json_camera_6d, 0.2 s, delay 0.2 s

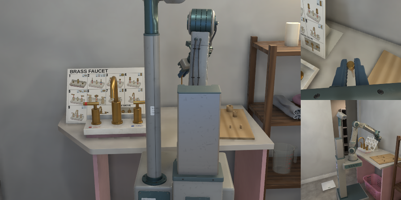R 158 -127 1910, -37 49 79, 85 -17 51, 13. Base. Camera 706, -2 -96 -29
{"arm": {"position": [0.158, -0.127, 1.910], "rotation": [-0.384, -0.853, 0.352, 0.845, -0.172, 0.506], "gripper": 0.013}, "base": [0.000, 0.000, 0.000]}

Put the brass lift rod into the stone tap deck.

{"arm": {"position": [0.052, -0.125, 1.889], "rotation": [-0.529, -0.813, 0.243, 0.671, -0.226, 0.706], "gripper": 0.000}, "base": [0.000, 0.000, 0.000]}
